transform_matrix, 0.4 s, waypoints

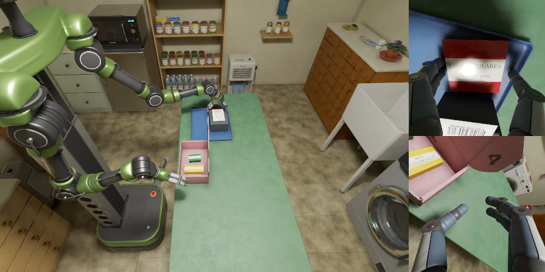R 474 -171 977, 82 -2 -57, 49 -51 71, 32, tips 0 -25 145, 12 24 147, -12 24 146. L 681 458 865, -1 6 -100, 99 16 0, 116, tips 0 67 145, 12 -66 147, -12 -67 147. Base. Camera 577 -684 1870, 1 67 -74, 100 -2 -1
right matrix: 0.308 0.486 0.818 0.474 0.860 -0.510 -0.022 -0.171 0.406 0.710 -0.575 0.977; gripper: 0.032; thumb: 0.000 -0.025 0.145; index: 0.012 0.024 0.147; middle: -0.012 0.024 0.146
left matrix: -0.158 0.987 -0.013 0.681 0.986 0.158 0.056 0.458 0.057 -0.004 -0.998 0.865; gripper: 0.116; thumb: 0.000 0.067 0.145; index: 0.012 -0.066 0.147; middle: -0.012 -0.067 0.147
base: 0.000 0.000 0.000

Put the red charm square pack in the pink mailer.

right matrix: 0.309 0.486 0.818 0.474 0.860 -0.510 -0.022 -0.172 0.406 0.710 -0.575 0.977; gripper: 0.031; index: 0.012 0.023 0.147; middle: -0.012 0.023 0.146
left matrix: -0.158 0.987 -0.011 0.681 0.986 0.158 0.056 0.458 0.057 -0.002 -0.998 0.861; gripper: 0.113; thumb: 0.000 0.063 0.145; index: 0.012 -0.063 0.147; middle: -0.012 -0.064 0.147
